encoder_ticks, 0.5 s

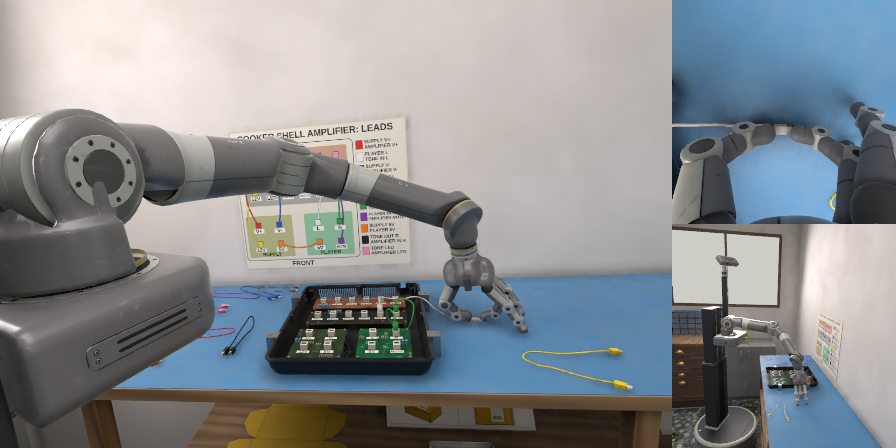R joints -9 90 -66 64 -75 -66 -137, 757 -280 10, 22 -11 -97, 12 -98 14, 17, tips 0 -23 158, 30 95 176, 0 18 161, -30 96 176. Torso joints 889. Base. Camera -128 -424 437, 85 50 -19, 49 -87 -8
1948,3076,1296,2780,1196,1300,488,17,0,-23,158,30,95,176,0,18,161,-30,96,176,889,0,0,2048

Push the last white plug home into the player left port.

1949,3077,1296,2779,1195,1301,489,2,0,-18,156,30,95,176,0,9,156,-30,95,176,889,0,0,2048
